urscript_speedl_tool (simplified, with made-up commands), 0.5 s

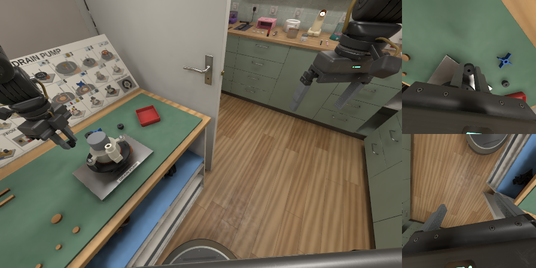R 296 235 313, 0 100 0, -100 0 -6, 110. L -445 396 322, 0 100 -1, 10 1 100, 24. Camera 1360, 0 74 67, 100 0 0

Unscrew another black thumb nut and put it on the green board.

right: speedl(in_tool([0.000, 0.000, 0.000, 0.00, 0.00, 0.00]), a=5)
right: rq_move(0)
left: speedl(in_tool([0.068, 0.029, 0.126, 0.00, -0.01, 0.95]), a=5)
left: rq_move(213)
